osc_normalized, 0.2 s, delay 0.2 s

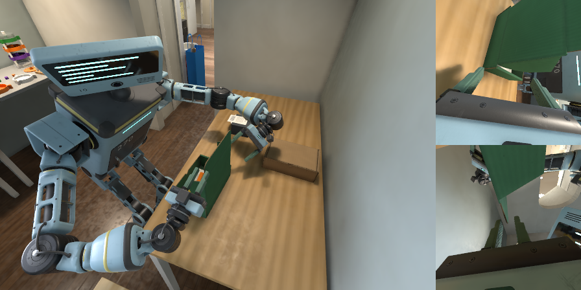R 553 -131 281, 0 96 28, -100 1 -2, 26. L 583 158 147, -53 -64 -55, -73 0 69, 100. Base. Camera 778 -485 780, -32 67 -67, 90 43 1

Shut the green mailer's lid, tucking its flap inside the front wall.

[0.000, 0.015, 0.002, 0.000, 0.000, 0.000, 0.53, 0.000, 0.000, 0.000, 0.000, 0.000, 0.000, -0.83, 0.000, 0.000, 0.000]
